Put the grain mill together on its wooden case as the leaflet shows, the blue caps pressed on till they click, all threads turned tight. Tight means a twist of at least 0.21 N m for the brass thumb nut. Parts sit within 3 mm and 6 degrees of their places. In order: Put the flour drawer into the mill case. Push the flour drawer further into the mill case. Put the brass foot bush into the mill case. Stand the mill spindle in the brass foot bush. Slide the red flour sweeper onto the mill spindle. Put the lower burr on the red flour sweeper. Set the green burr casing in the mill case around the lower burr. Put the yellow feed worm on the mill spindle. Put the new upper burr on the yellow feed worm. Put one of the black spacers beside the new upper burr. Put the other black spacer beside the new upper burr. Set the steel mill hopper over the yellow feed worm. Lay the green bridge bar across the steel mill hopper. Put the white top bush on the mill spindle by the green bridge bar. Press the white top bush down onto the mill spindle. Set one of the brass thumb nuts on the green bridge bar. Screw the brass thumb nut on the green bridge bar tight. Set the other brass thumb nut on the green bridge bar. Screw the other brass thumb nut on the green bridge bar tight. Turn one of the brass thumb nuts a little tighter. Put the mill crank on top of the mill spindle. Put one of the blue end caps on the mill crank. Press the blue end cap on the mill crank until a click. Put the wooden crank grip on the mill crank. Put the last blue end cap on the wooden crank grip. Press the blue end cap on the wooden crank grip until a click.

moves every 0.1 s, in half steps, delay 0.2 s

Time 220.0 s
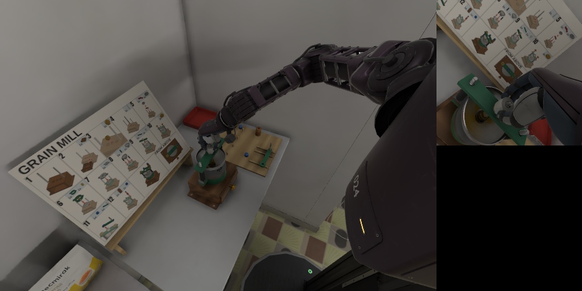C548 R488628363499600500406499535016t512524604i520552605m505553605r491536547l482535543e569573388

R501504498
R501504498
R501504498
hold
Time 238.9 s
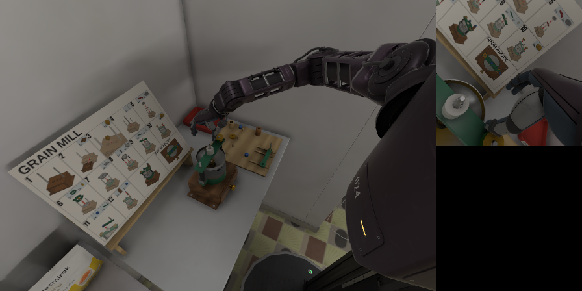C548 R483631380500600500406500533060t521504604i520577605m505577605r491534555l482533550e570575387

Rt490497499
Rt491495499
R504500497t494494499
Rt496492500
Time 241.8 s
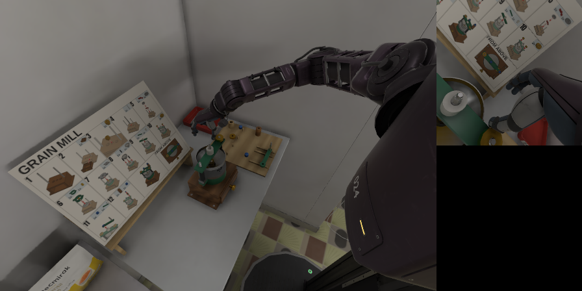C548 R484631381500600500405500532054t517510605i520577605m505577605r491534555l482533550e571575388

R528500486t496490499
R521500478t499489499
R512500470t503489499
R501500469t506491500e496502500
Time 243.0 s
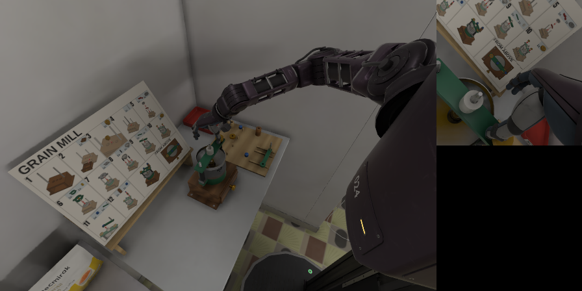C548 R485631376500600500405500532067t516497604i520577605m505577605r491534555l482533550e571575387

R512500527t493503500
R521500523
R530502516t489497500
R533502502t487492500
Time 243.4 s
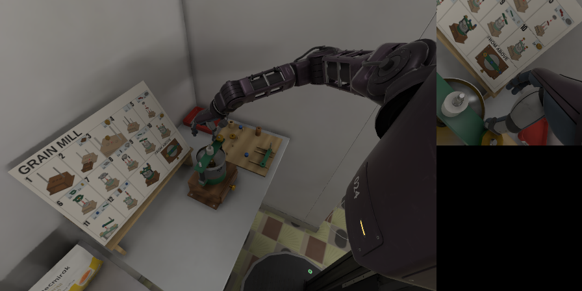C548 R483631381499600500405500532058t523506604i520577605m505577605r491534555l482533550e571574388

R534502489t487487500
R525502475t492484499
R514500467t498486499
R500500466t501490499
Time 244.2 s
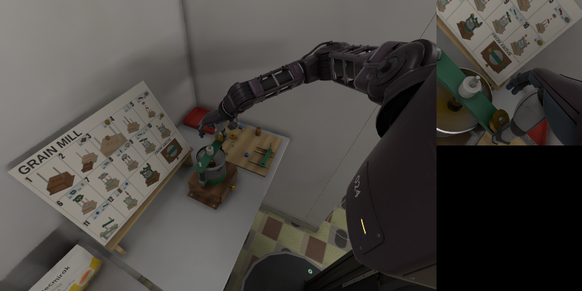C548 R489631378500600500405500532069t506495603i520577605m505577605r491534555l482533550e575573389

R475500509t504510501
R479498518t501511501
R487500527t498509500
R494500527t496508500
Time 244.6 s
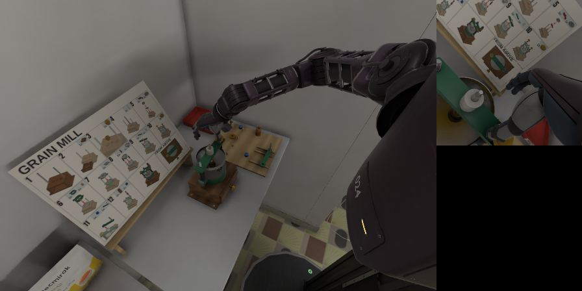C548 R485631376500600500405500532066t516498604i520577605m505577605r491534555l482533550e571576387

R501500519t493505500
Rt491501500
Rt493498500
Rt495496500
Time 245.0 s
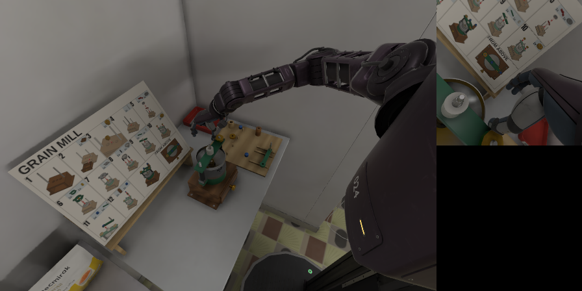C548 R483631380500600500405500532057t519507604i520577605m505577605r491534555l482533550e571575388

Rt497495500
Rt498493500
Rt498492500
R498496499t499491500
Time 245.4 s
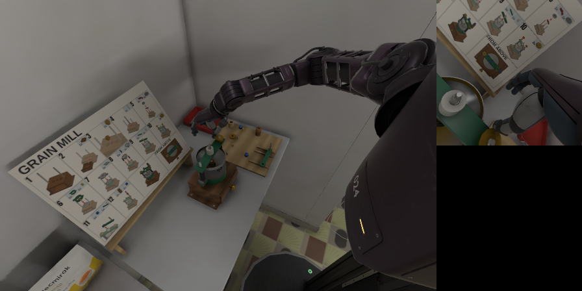C548 R483631381500600500405500532056t511508605i520577605m505577605r491534555l482533550e571575388

R494492499t499491499
R491474500t500491499
R494460499t500492499
R496466498t501496499
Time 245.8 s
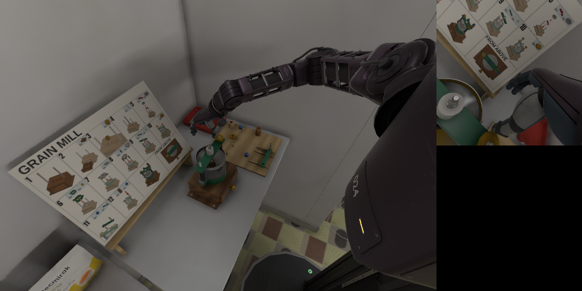C548 R482631381500600500405500532060t510504605i520577605m505577605r491534555l482533550e570575388

R499484497t502502500
Rt502504500
hold
hold
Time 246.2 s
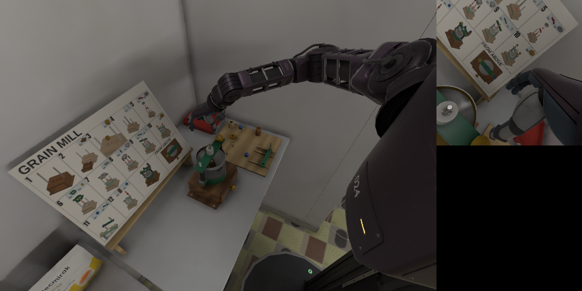C548 R482626381500600500405500532065t511498604i520577605m505577605r491534555l482533550e569574388

R509500525500504500500t500511500i499489500m500489500
R518502555500510500500t501513500i499494500m500494499r500500499
R532516586499520497500t500505500i500497500m500497500r500501500
R545534597499528497500t500501500i500499500m500498500r500501500
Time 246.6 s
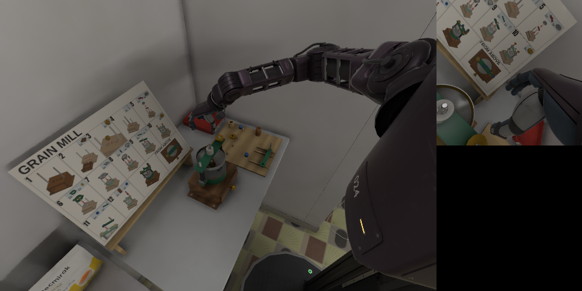C548 R482626385500600500406500533052t512506604i520571606m505572606r491534555l482533550e570573388

R554556601500534496500t501518497i499489499m500489498r500500499l500500499
R557570591502536496500t500502500i500496500m500496500r500499500l500500501
R557584579502534496500t501514498i500493499m500493499r500500499l500500499
R557594570504530497500t499493501i501502500m500503501r500500501l500500501
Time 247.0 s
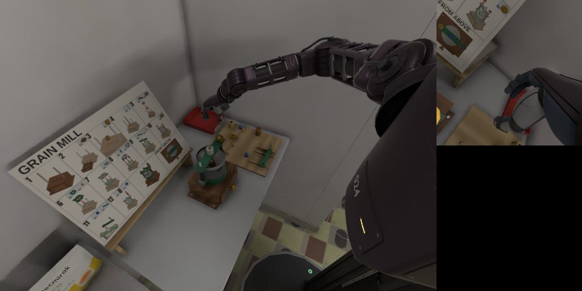C548 R491634404502600499414502551033t513518604i519565605m505564604r492534555l482533549e575570390

R556602560505530498500
R553606554504530500500e492550477
R546606546503528504500
R541602538502526505500
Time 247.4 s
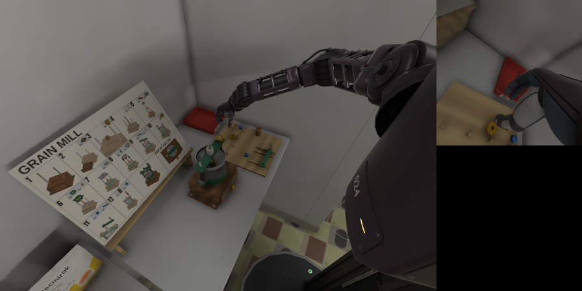C548 R502653418503600500427502568037t512515604i520565605m505565605r492534556l482533550e577576387

R530588524500520504500
R517564511501512503500
R504534502
hold
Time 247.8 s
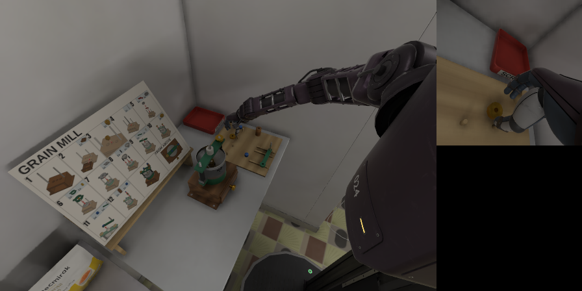C548 R510671425500600500438501579039t512514604i520565605m505566605r492534556l482533550e573587381

hold
hold
hold
R497508496
R496516495
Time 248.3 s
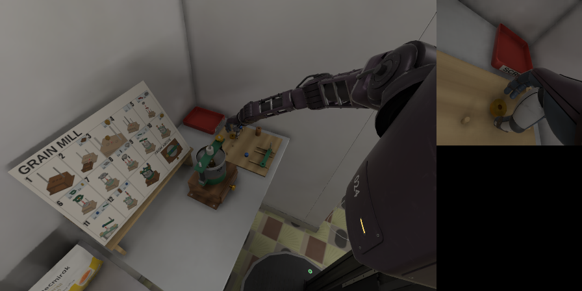C548 R510674425500600500439500579039t512514604i520565605m505566605r492534556l482533550e571590379

R497520496
R499516497500502500500
R501510498
R501502498500500500500
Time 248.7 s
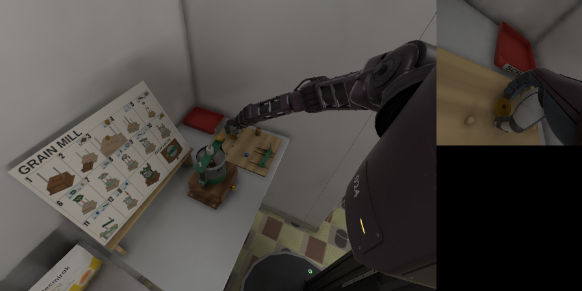C548 R509677425500600500439500579039t512514604i520565605m505566605r492534556l482533550e569592378

hold
hold
Rt501506500i500495500m500495500
hold
Rm500495500
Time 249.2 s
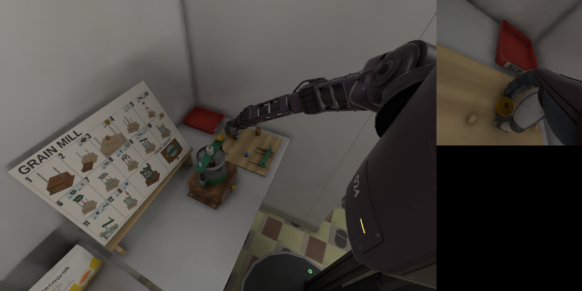C548 R509678425500600500439500579039t512514604i520565605m505566605r492534556l482533550e568593377

Rt500504500i500496500m500495500
Rt500504500i500496500m500495500
Ri500496500m500495500
R499498497t500499500i500496500m501500500
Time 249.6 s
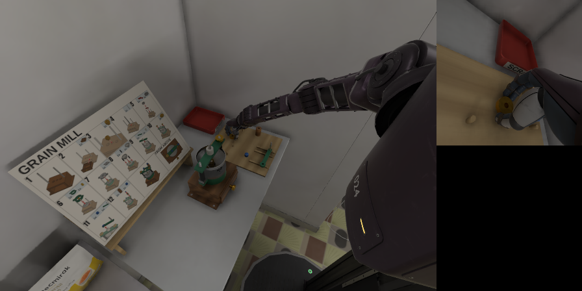C548 R509678425500600500439500579028t513519604i520560605m505560605r492534556l482533550e568593377

Rt500503499i500499500m500499499
Rt500509498i499498500m500497499r500500498l500500498
Rt501512497i499498499m499495498
R499496497t501509498m500496499r500500497l501500498
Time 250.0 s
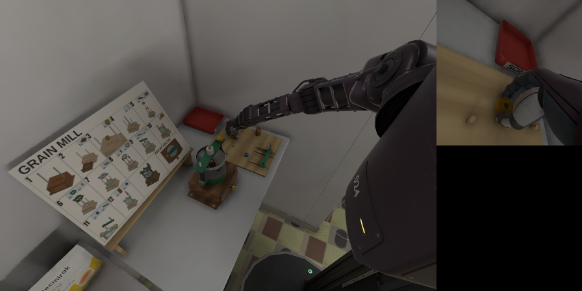C548 R509678425500600500439500579025t513519605i520557605m506558605r492534556l482533550e568593377

R498480495i500496499m500495499l501500498
R496458491500498500500r500500498
R490430476503490499500r500500498l500500498
R481408460503484499500t500509498i499495499r500500498l500500498
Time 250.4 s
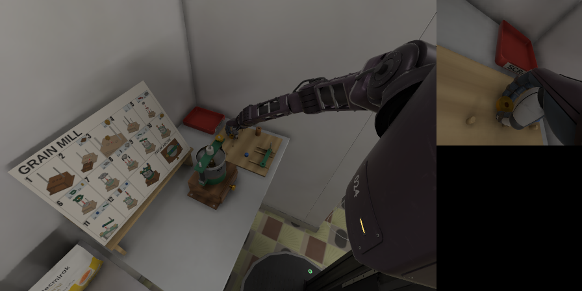C548 R509677425500600500439500579023t513522604i520558605m505558605r492534553l482533548e568592377

R473392446503478499500t500510498m500494498r500500498
R468382437500474500500t500511498i499494499m500493498r500500498l500501498
R467380432500470500500r500500498
R466382429501468498500r500501498l500501498
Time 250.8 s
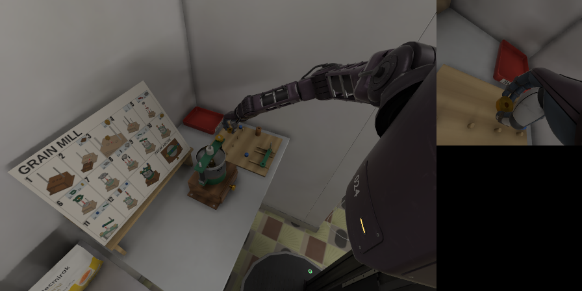C548 R506661419500600502432499574023t513522604i520557605m505558605r492533551l482533546e577583384

R463382425499466497500t500512497
R464388421496466498500
R463396414494464499500
R463404405494462499500r500501499l500501499
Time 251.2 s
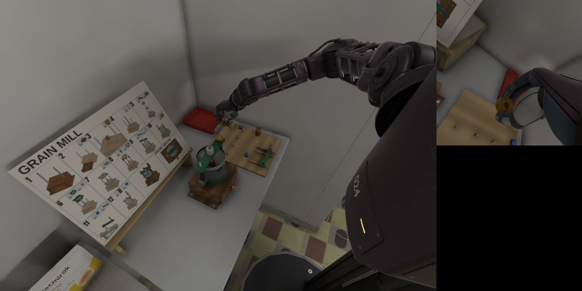C548 R499638405501600503418499558023t513521605i520557605m505557605r492534548l482534544e581569389

R459422391496462498500e477492505
R458444381496464498500
R455470370496466500500
R459490368497470501500
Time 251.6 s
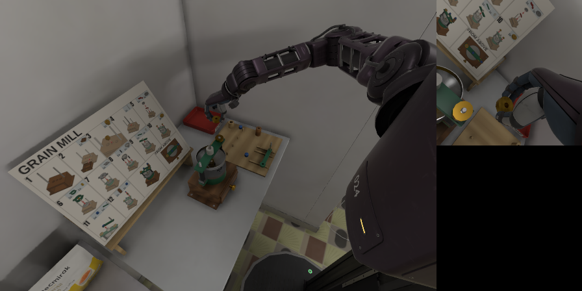C548 R492619387501600501407501536023t513522605i520557605m505557605r492535547l482535543e579563391

R460508369499474502500
R463518377501478503500
R471530407501484503500
R483534443501490503500t500508498i499497499m500496498r499501500
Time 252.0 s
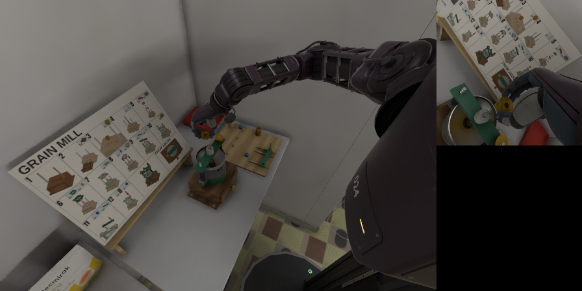C548 R485616365501600500402502518022t513522605i520557605m505557605r492535547l482535542e568574388

R495524477
R500510491500498500500
R501500498
hold
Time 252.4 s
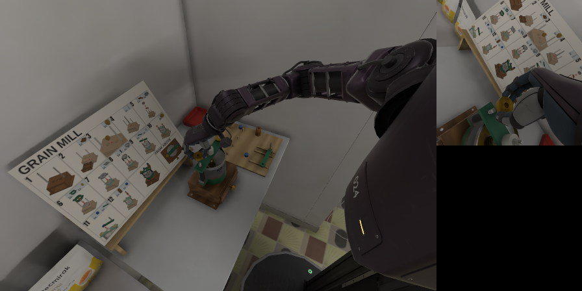C548 R480622349500600500400500508023t513521605i520557605m505557605r491536547l482535542e561583383

hold
R501506498499500502500
R501516498
R501522498
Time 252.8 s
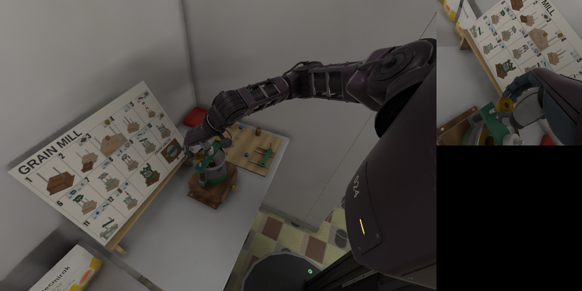C548 R480622349500600500400500508023t513521604i520557605m506557605r491536547l482535542e561583383

R500522496
R500518496
R499512497
hold
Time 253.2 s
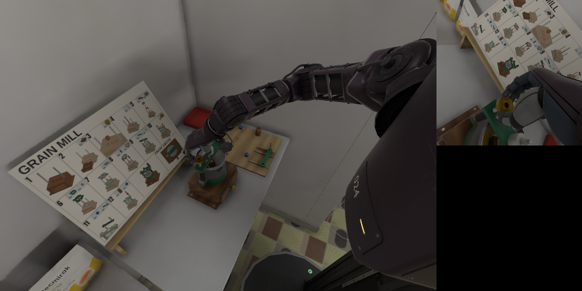C548 R480626349499600500400500508023t513521604i520557605m506557605r491536547l482535542e562584382

R501502498
hold
hold
hold
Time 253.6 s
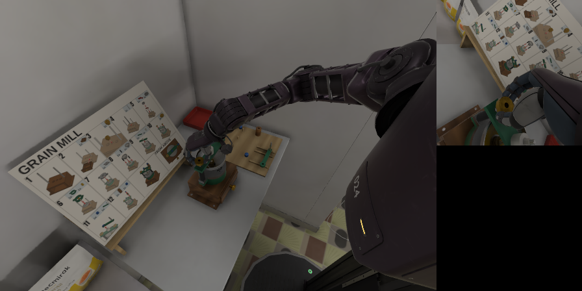C548 R480628349499600500400499508023t513521604i520557605m506557605r491536547l482535542e562585382

R501506498
R501512498
R499516497
R499512497
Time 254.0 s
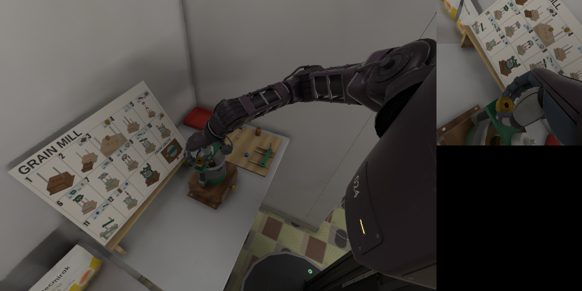C548 R480628349499600500400499508023t513521604i520557605m506557605r491536547l482535542e562585382

R499508497
hold
hold
Rt499504499i500498500m500498500
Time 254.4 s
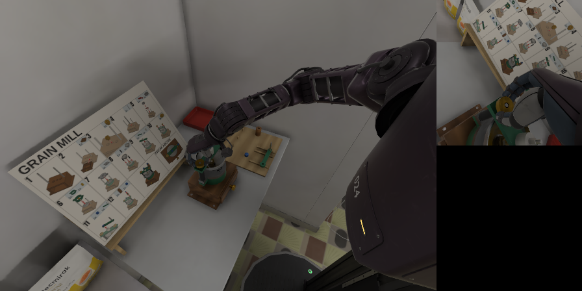C548 R480630349499600500400499508023t513521604i520557605m506557605r491536547l482535542e563586381

Rt500499500i500500501m500500501
Rt500498500i500502500m500502500
Rt500496500i500504500m500504500
R498500499t500490500i500511499m500511499r500500501l500500501
R494498499t500482500i500518500m500517500r500499504l501497503
R492496498t500485500r500499503l500499503
R489498496t500491500r500499505l501498505
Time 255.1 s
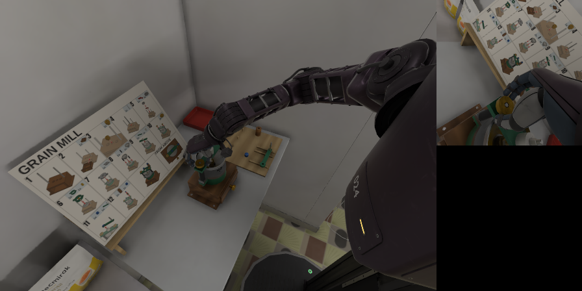C548 R480631349499600500400499508033t513516605i520562605m506562605r491536547l482535543e563586381

R483498489m500503500r500500503
R479500480l501499503
R474498477500492500500r500500502
R472500480500482500500l500500501
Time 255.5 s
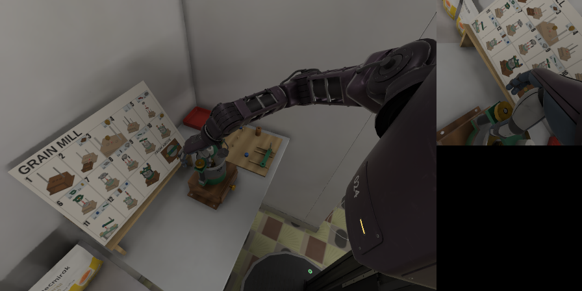C548 R478630348499600500400500508062t513502605i520577606m506576605r491535553l482533548e560587380

R469498490500476500500l500500501
R471500498499476502500
R473498508499476502500t499503500r500499501
R476498514500474500500t496506500
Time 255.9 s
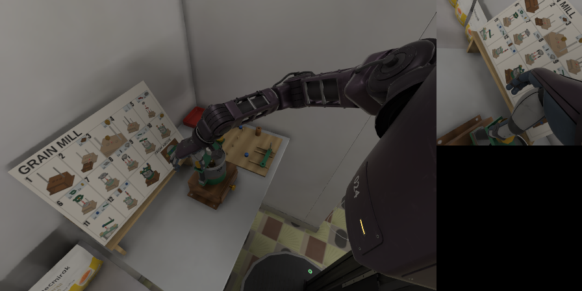C548 R472631345500600499400500496066t515498604i520577606m506576605r491535555l482532549e555588378

R482498520502474501500t492508500
R491500525502474501500t490508501
R503500527502474501500t484507501
R513502526503474499500t481502501
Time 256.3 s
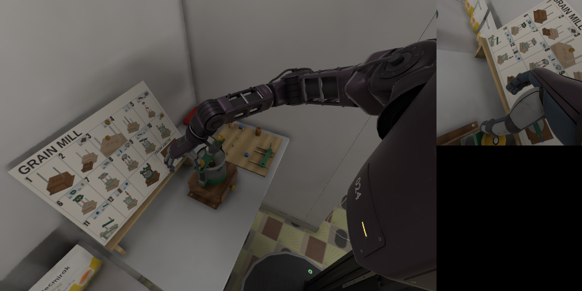C548 R469630345499600499402499480063t528501603i520577606m506576605r491534555l482532550e552586379

R525504512500474500500t481494499
R533504498500474500500t486490499
R533500482500474500500t493490499
R526498473502474501500t504495500
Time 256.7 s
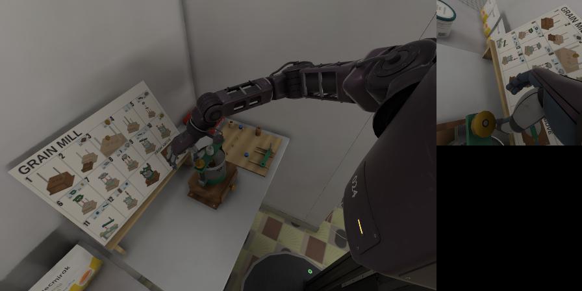C548 R471631349500600499407499464055t508509604i520577606m506576605r491534555l482532550e554582382

R517498466500474500500t508498501
R512500466500476500500t509500501
R504500463498476499500t511502501
R497500464500476500500t511506501
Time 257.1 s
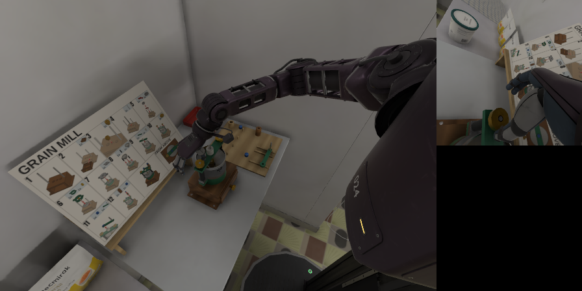C548 R475631346499600500413499450064t504500603i520577606m506576605r491534555l482532550e556581383

R485498469500476500500t508508501
R479500480500476500500t503509501
R477500492500476500500t499507501
R480500503500476500500t497505500
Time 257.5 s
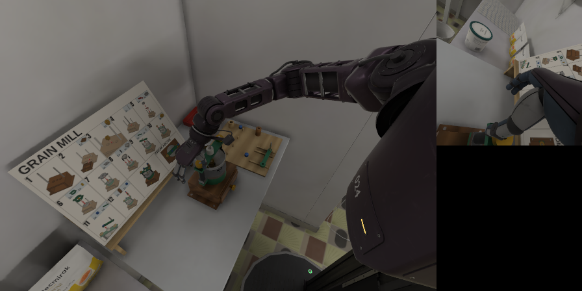C548 R475630339499600499424499435063t518501604i520577606m506576605r491534555l482532550e553582382

R485500510500476500500t494503500
R489500517500476500500t492500500
R497500521503474499500t491497500
R506500522503474499500t491493500
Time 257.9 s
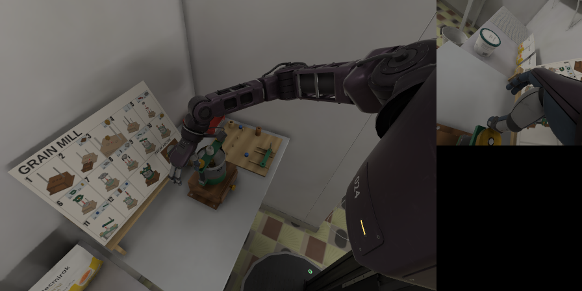C548 R472631339500600499436499424054t520509605i520577606m506576605r491534555l482532550e548582380

R519502520500476500500t493490499
R528502515500476500500t496489499
R534502505500476500500t499489499
R535498494501476498500t502492499
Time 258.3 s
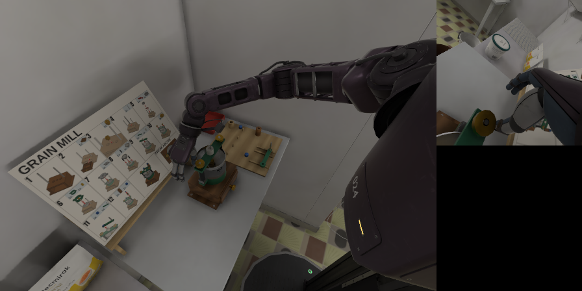C548 R473631343500600499449499414056t508507605i520577606m506576605r491534555l482532550e546581380

R534498484501476498500t503495500
R529498480500476500500t504498500e504492505
R522500476500476500500t504501501
R514500471500476500500t505504501
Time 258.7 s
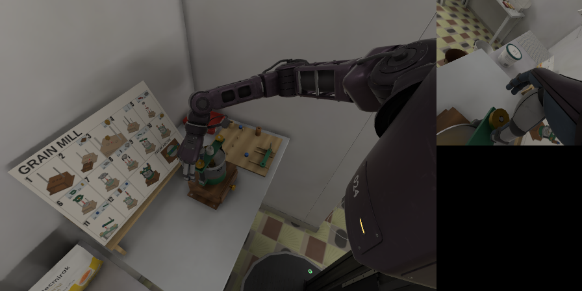C548 R479631343500600500464500407068t508496603i520577606m506576605r491534555l482532550e548580381

R505500471500476500500t503506501
R495498472500476500500t501508501
R484498480t499509501
R475500484t495510501
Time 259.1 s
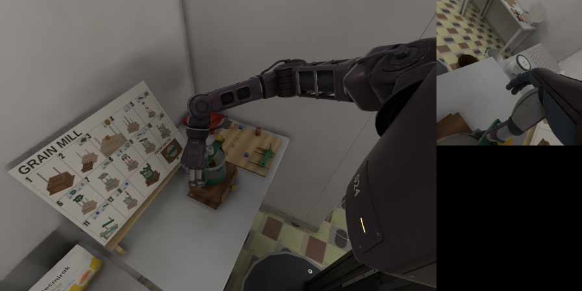C548 R482631339500600500480500402069t516495604i520577606m506576605r491534555l482532550e547580381

R477500492t492510500
R484500496500498500500t487509500
Rt485506500
Rt487501500
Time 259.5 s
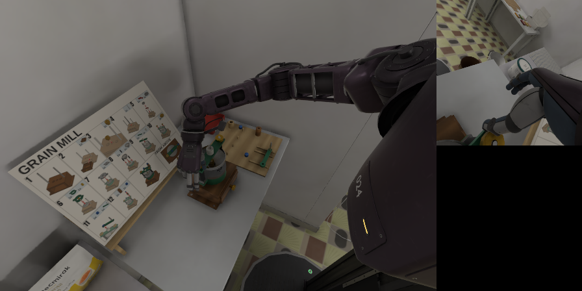C548 R479631336500600500484500401059t523504604i520577606m506576605r491534555l482532550e542581378

Rt490498500
Rt493495500
Rt496494500
Rt499493500
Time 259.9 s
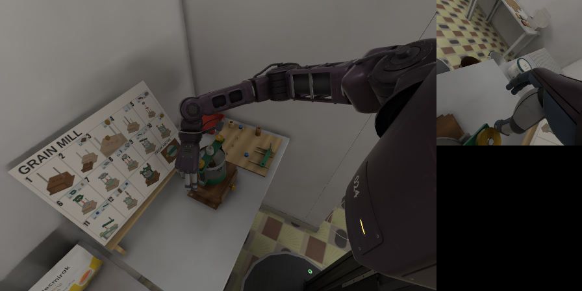C548 R478631336500600500485500401054t509510604i520577606m506576605r491534555l482532550e542581378

R494500503t502493499
R484500509t503492499e487490499
R480498519t504491499e486486501
R487500525t504490499e491484504
R499500527t504490499e502488508
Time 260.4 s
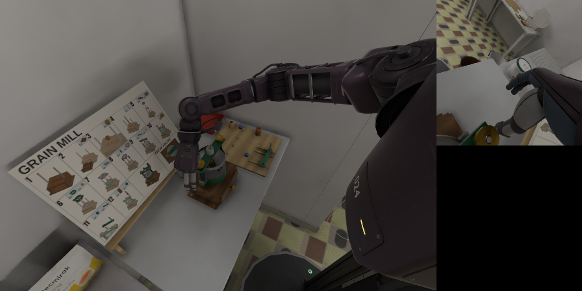C548 R477631336500600499485499401056t508507604i520577606m506576605r491534555l482532550e540580378

R511500526t505491500
R522500519t505493500
R528500511
R529498498t502502500
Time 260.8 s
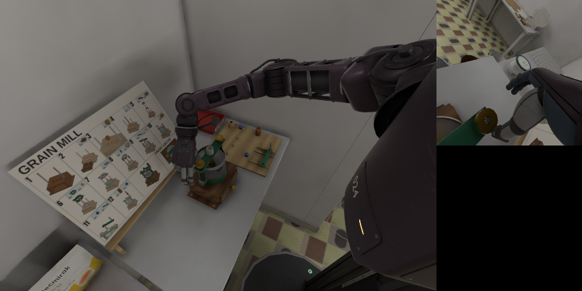C548 R476631341500600499485500401064t509500604i520577606m506576605r491534555l482532550e540578379

R527498488t500505501
R520500479t499505501
R514500474t499506501
R503500470t501508501
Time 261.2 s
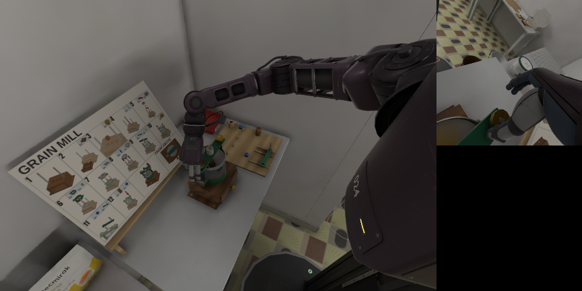C548 R481631342500600500485500401067t513497604i520577606m506576605r491534555l482532550e545577381

R492500468500500500500t500510501
R479500475t499511501
R471500482t496512501
R466500495t492510500
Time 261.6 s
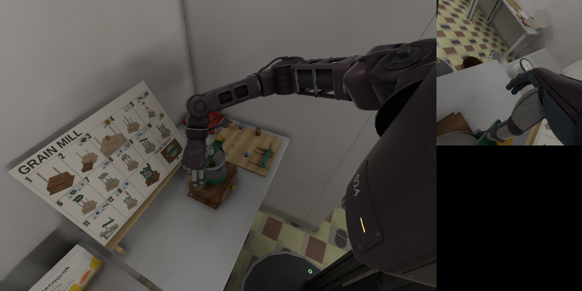C548 R482631338500600500485500401068t517496604i520577606m506576605r491534555l482532550e545578381

R465500506t489506500
R472500519t489500499
R484500525t491496499
R499500527t497494500
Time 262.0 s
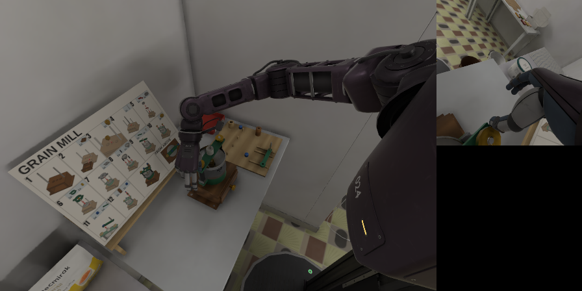C548 R477631336500600500485500401053t516511605i520577606m506576605r491534555l482532550e540579378

R510498524t501492500
R519498515t504494500
R526500507t505495500
R530500498t507496500
